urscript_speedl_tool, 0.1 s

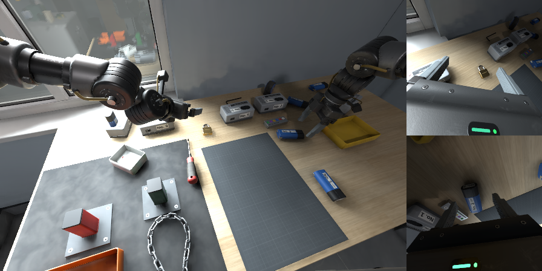R 404 466 467, -24 97 0, -3 0 -100, 80. L -67 375 476, 35 57 75, 91 1 -42, 110. Base. Head -2 48. Camera 535, 0 74 67, 100 0 0

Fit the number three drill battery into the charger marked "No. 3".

speedl(in_tool([0.003, -0.018, 0.013, 0.00, 0.00, 0.00]), a=5) # right
rq_move(71) # right
speedl(in_tool([0.000, 0.000, 0.000, 0.00, 0.00, 0.00]), a=5) # left
rq_move(0) # left
set_base([0.000, 0.000, 0.00])
set_head([0.00, 0.00])
